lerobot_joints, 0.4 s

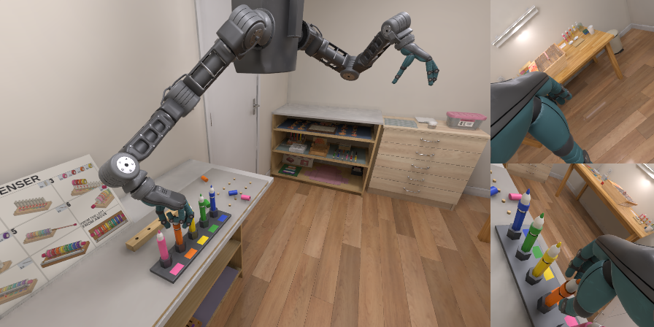R joints -37 31 57 64 84 -89 -116, 76 -665 129, 1 1 -100, 71 70 1, 34, tips 15 22 125, 24 71 125, 6 71 126, -10 40 66. L joints 50 39 -42 118 38 -97 49, 543 168 477, 0 0 -100, -100 0 0, 96, tips 15 12 123, 21 -106 124, 4 -106 125, -13 -107 122. Torso joints 729. Base. Camera 548 -961 570, -53 73 -43, 81 58 -1
{"right_j1.pos": -36.8, "right_j2.pos": 31.1, "right_j3.pos": 57.5, "right_j4.pos": 63.8, "right_j5.pos": 84.4, "right_j6.pos": -88.8, "right_j7.pos": -115.9, "right_grip.pos": 35, "right_thumb_x.pos": 14.9, "right_thumb_y.pos": 22.3, "right_thumb_z.pos": 124.7, "right_index_x.pos": 24.2, "right_index_y.pos": 70.9, "right_index_z.pos": 125.0, "right_middle_x.pos": 5.8, "right_middle_y.pos": 70.9, "right_middle_z.pos": 125.6, "right_ring_x.pos": -10.0, "right_ring_y.pos": 40.1, "right_ring_z.pos": 66.0, "left_j1.pos": 49.7, "left_j2.pos": 39.2, "left_j3.pos": -42.0, "left_j4.pos": 117.6, "left_j5.pos": 37.7, "left_j6.pos": -97.5, "left_j7.pos": 49.3, "left_grip.pos": 100, "left_thumb_x.pos": 15.1, "left_thumb_y.pos": 12.0, "left_thumb_z.pos": 123.1, "left_index_x.pos": 21.1, "left_index_y.pos": -105.7, "left_index_z.pos": 124.2, "left_middle_x.pos": 4.0, "left_middle_y.pos": -106.2, "left_middle_z.pos": 125.3, "left_ring_x.pos": -12.5, "left_ring_y.pos": -106.9, "left_ring_z.pos": 121.5, "t1.pos": 728.6, "forward.pos": 0.0, "left.pos": 0.0, "turn_left.pos": 0.0}

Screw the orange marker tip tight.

{"right_j1.pos": -37.1, "right_j2.pos": 30.8, "right_j3.pos": 57.5, "right_j4.pos": 64.6, "right_j5.pos": 84.2, "right_j6.pos": -88.6, "right_j7.pos": -115.1, "right_grip.pos": 24, "right_thumb_x.pos": 14.9, "right_thumb_y.pos": 28.3, "right_thumb_z.pos": 124.7, "right_index_x.pos": 24.2, "right_index_y.pos": 66.9, "right_index_z.pos": 126.0, "right_middle_x.pos": 6.8, "right_middle_y.pos": 64.9, "right_middle_z.pos": 125.6, "right_ring_x.pos": -10.0, "right_ring_y.pos": 40.1, "right_ring_z.pos": 66.1, "left_j1.pos": 49.7, "left_j2.pos": 39.2, "left_j3.pos": -42.0, "left_j4.pos": 117.6, "left_j5.pos": 37.7, "left_j6.pos": -97.5, "left_j7.pos": 49.3, "left_grip.pos": 100, "left_thumb_x.pos": 15.1, "left_thumb_y.pos": 12.0, "left_thumb_z.pos": 123.1, "left_index_x.pos": 21.1, "left_index_y.pos": -105.7, "left_index_z.pos": 124.2, "left_middle_x.pos": 4.0, "left_middle_y.pos": -106.2, "left_middle_z.pos": 125.3, "left_ring_x.pos": -12.5, "left_ring_y.pos": -106.9, "left_ring_z.pos": 121.5, "t1.pos": 728.6, "forward.pos": 0.0, "left.pos": -0.1, "turn_left.pos": 0.0}
